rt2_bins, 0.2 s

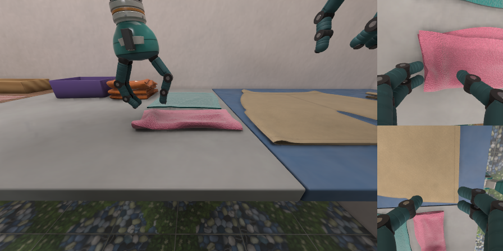R 439 -259 171, 0 0 -100, -100 0 0, 52, tips 0 -35 146, 12 34 147, -12 34 147. L 492 98 57, 0 -10 -100, 1 -100 10, 49, tips 0 33 145, 12 -32 146, -12 -32 146. Base. Head 0 26. Camera 187 0 133, 90 0 -43, 0 -100 0

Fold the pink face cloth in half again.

0 128 128 128 128 128 128 150 128 128 128 128 128 128 128 128 128 129 129 118 130 128 128 157 128 128 128 128 128 128 128 128 128 128 128 128 128 128
